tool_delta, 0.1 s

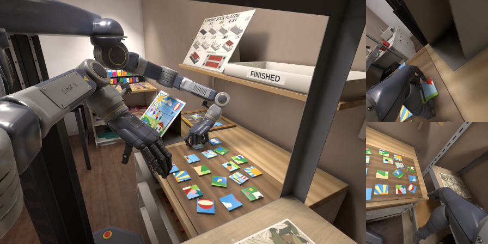R -91 283 401, 0 100 0, 97 0 -26, 96, tips 15 -12 123, 21 106 124, 4 106 125, -13 107 122, -28 104 102. L 70 442 776, 0 100 0, 89 0 45, 36, tips 15 -12 111, 15 -82 113, 6 -43 74, -10 -40 66, -22 -39 59. Base. Camera 458, 0 39 92, 100 -1 0

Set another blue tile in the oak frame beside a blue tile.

R500500500500500500500 L500500505500500500501t500499500i500500500m500500500r500500500l500500500 B500500500
